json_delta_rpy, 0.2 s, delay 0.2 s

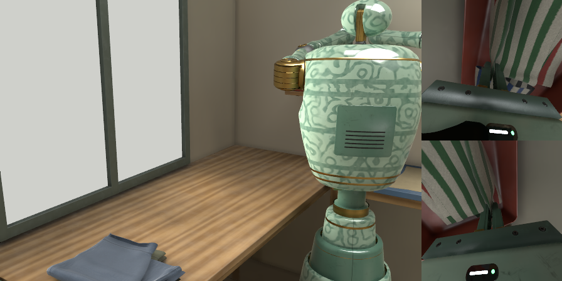R 590 -172 442, 34 -14 -93, 86 -35 37, 5. L 639 -42 442, 33 -14 -93, -86 36 -36, 8. Base. Camera -1584 260 685, 96 15 -25, 16 -99 -1

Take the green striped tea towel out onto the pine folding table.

{"right": {"position": {"x": -14.9, "y": 6.6, "z": 20.4}, "rotation": {"roll": 0.3, "pitch": 0.8, "yaw": -0.2}, "grip": 0.06}, "left": {"position": {"x": -13.7, "y": 6.0, "z": 19.8}, "rotation": {"roll": 0.3, "pitch": 0.9, "yaw": 0.0}, "grip": 0.05}}
